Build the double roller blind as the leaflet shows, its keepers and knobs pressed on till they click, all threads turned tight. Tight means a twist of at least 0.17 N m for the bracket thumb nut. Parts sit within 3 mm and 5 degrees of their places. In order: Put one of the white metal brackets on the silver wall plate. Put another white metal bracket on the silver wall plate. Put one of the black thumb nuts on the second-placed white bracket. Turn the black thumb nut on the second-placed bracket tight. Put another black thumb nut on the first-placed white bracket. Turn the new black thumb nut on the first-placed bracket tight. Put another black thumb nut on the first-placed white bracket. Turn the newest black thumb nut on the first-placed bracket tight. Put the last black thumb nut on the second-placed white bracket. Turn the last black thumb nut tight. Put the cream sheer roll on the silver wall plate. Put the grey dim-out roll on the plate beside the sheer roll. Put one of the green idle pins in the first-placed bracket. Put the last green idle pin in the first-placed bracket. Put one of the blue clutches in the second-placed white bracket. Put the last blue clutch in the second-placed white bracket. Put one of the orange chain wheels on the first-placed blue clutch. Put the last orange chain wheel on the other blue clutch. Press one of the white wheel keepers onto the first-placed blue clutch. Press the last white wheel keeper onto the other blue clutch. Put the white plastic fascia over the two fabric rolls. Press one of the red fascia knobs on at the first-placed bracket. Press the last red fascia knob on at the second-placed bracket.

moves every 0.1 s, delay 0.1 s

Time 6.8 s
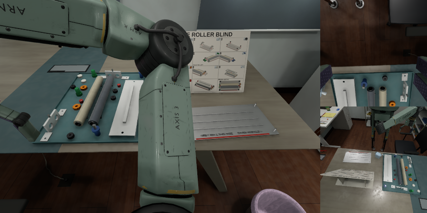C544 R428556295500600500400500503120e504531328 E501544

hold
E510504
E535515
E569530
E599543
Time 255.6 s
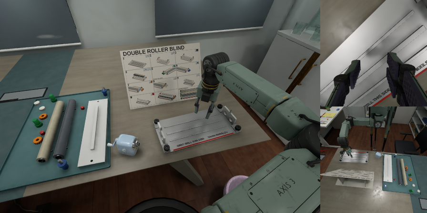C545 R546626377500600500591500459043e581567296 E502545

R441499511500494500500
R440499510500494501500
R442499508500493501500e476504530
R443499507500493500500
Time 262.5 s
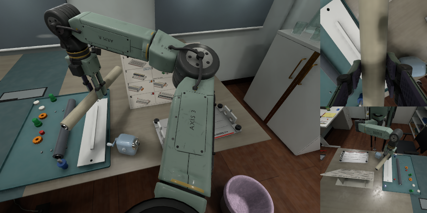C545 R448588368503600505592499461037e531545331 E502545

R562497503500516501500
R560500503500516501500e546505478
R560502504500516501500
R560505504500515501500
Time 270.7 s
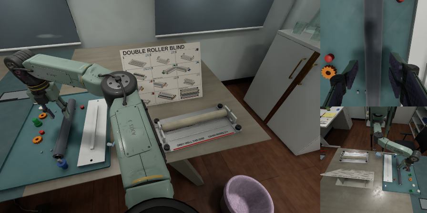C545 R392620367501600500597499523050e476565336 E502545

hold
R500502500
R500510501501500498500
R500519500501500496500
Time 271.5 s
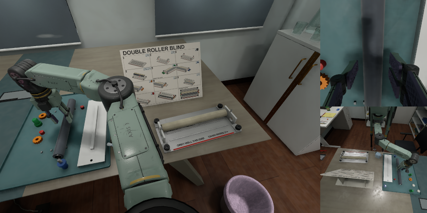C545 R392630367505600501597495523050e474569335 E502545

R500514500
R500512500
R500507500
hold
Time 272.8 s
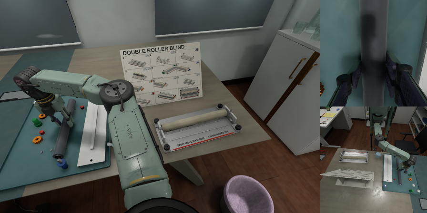C545 R391635367505600501597495523037e474572336 E502545

hold
hold
R500488500
R502475500
R508467500501502500500
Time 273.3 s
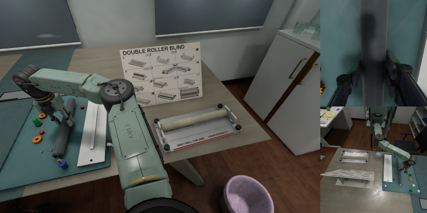C545 R392631367505600501597495523037e474569335 E502545

R518466499502505501500
R531467499503509502500e537484509
R542467498504512502500
R548469498504513502500
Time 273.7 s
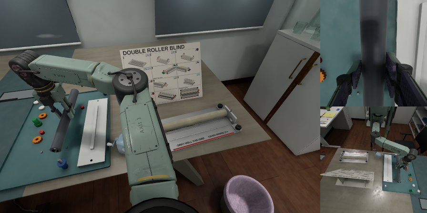C545 R403617367503600506599497511037e489562338 E502545

R551470498504513502500
R553473498504514503500
R553476497504514503500
R554480497504514503500
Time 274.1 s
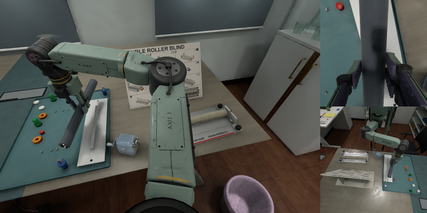C545 R425606366500599513600502491037e513554338 E502545

R555484498504515504500e557494487
R556487498504515504500
R557489498504515504500
R557490498504515505500
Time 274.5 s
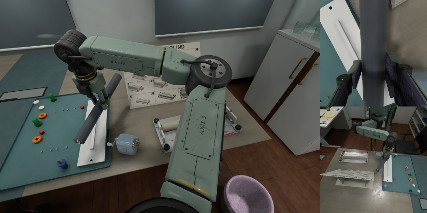C545 R449600365497598520595509470037e538552330 E502545

R558492497504516506500
R559495497504516506500
R559497498504515506500e552512464
R557499498503515506500
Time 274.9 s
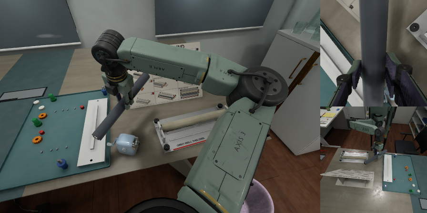C545 R474598364493596528585520451037e561554316 E502545

R557501498503515506500
R558503498504515507500
R558505497504515507500
R557508497503514507500
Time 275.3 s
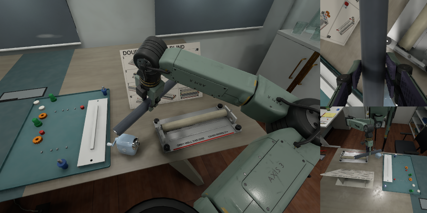C545 R497599362490593535569531435037e580562297 E502545

R557510498503514508500
R557514498503514508500
R556517497503514508500
R552520497503513507500e513535452
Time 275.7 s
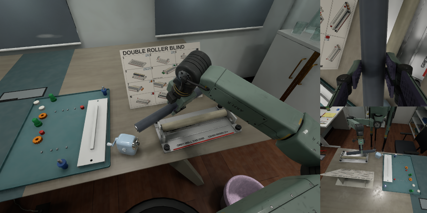C545 R521605361487590541551542425037e590574274 E502545

R552524498503513507500
R550527498503512507500
R546525498503511507500
R535519497502509506500
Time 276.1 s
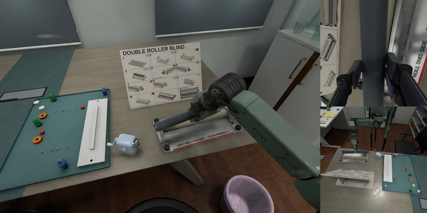C545 R542616361485587548532550419037e592589255 E502545

R523513498501506504500
R510506499
R503501500
R500499500
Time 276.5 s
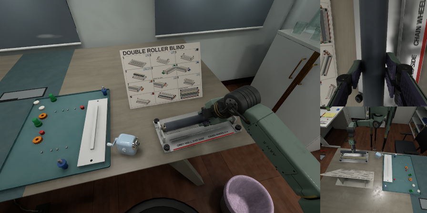C545 R548619360484586549526552418037e592593250 E502545

hold
R500501500
R500510500
R500521500
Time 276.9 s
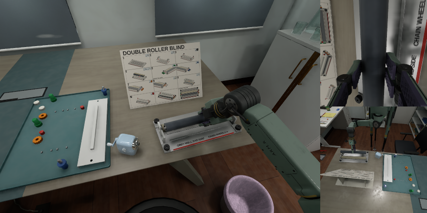C545 R549621360485586549526551418037e591594250 E502545

R499527500
R499526499
R500522499
R500515499
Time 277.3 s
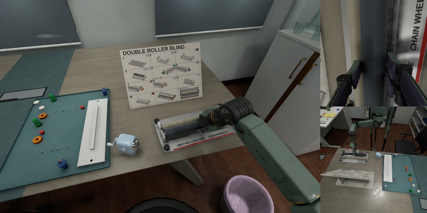C545 R548632360484586549526552418037e590600248 E502545

R500507500
hold
hold
hold
R500500499
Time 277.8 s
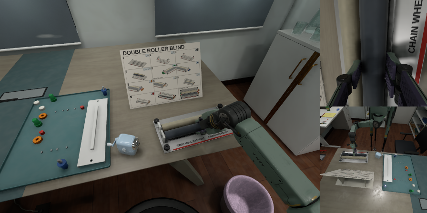C545 R548634360484586549526552418037e590601248 E502545

R500501500
R500502500
R500503500
R500499500
hold
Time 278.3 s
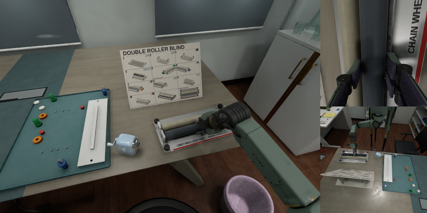C545 R548635360485586549526552418037e589602248 E502545

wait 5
R500501500
hold
R500502500
R500499500
hold
hold
hold
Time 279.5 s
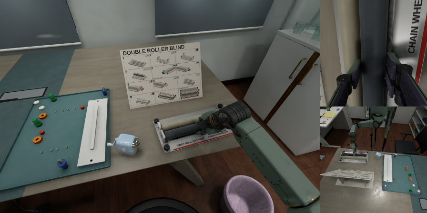C545 R548635360485586549526552418037e589601248 E502545

hold
hold
R500500500500500500510
R500500500500500500505
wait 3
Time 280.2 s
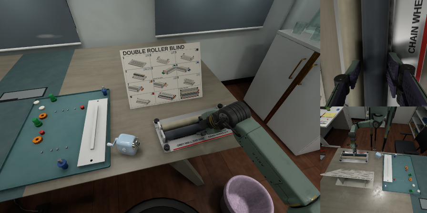C545 R548635360485586549526551418042e589601248 E502545

hold
hold
hold
R500500499
R501500498
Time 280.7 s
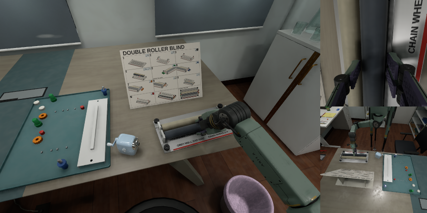C545 R548635360485586549526552418042e589601248 E502545

R501500497
hold
R500500498
hold
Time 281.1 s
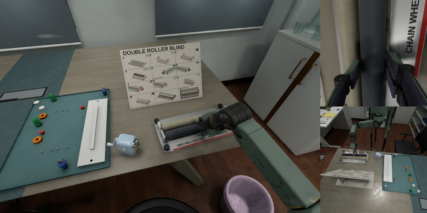C545 R548635360485586549526552418042e589602247 E502545

hold
hold
R501500499
R501499497
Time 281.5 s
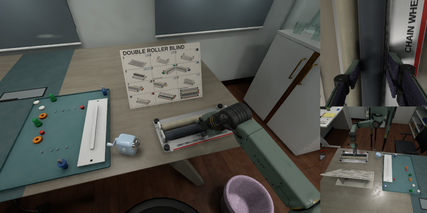C545 R549634359484586549526552418042e589602246 E502545

R502495495
R502489493500500500496
R501481490500499500500
R497475490501496498500
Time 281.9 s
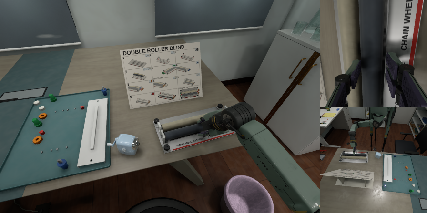C545 R549630356484586549526552418038e590600244 E502545

R482472497503487493500
R465472506505478488500
R454472512507472485500
R451473513508470484500
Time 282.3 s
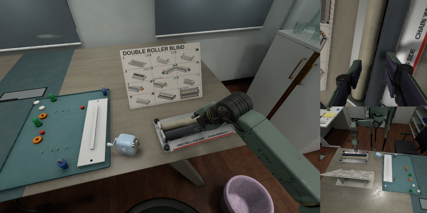C545 R537618357484585551555551433038e592591252 E502545

R449475514508468483500
R447478514509468482500
R446481515509468482500
R446485514509468482500
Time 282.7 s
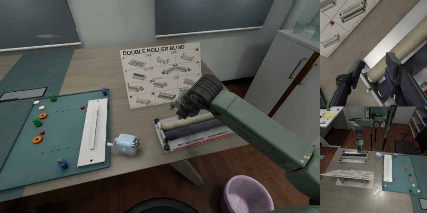C545 R515609363482583553589537473038e591579272 E502545

R447487515510468481500
R446488515510468481500
R446489514510468481500
R446491514511468481500
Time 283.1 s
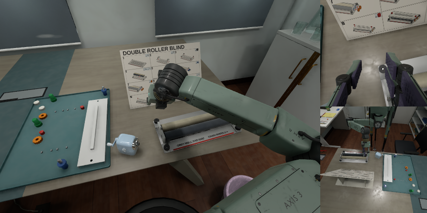C545 R492603370480581555597509522038e582568293 E502545

R447492514511469481500
R446493514511469480500
R447495514511469480500
R447496514511470480500
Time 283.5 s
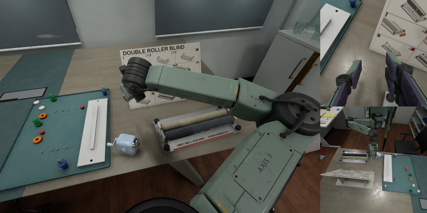C545 R469601376477579557574476562038e568558311 E502545

R447497514511470480500
R446498515511470479500
R447500515511470479500
R446501514512470479500
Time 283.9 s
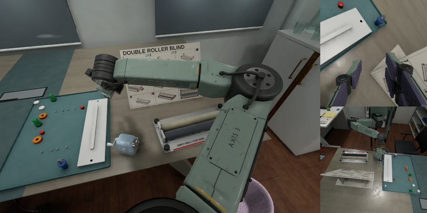C545 R446600382476577559530448580038e549550324 E502545

R446502515512470479500
R447503515512471479500
R447505515513471478500
R448506514513471478500e452504515
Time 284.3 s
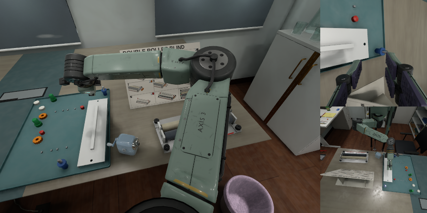C545 R423601388474574561476433571038e527545332 E502545

R448507514513471478500e452512514
R447510515513472478500e450512511
R447512515513472478500
R448512515513472478500
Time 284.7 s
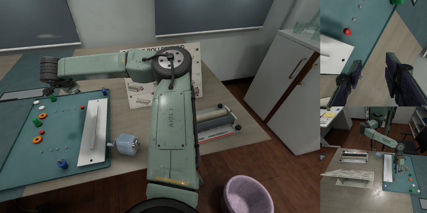C545 R400605394471572563431439538038e505549337 E502545

R448515515514472477500
R448518515514473477500
R448521515514474477500
R451523514513475478500
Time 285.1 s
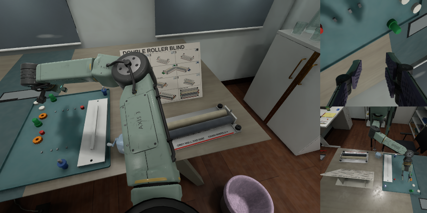C545 R377611400470570565407464495038e482553335 E502545

R452527514513475479500
R456527513512477480500
R466522510510483485500
R480514507507489491500
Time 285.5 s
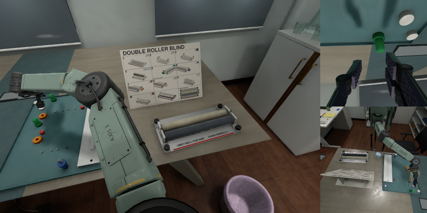C545 R358621405468568566408495461038e460564329 E502545

R492507505504494495500
hold
hold
R501501501
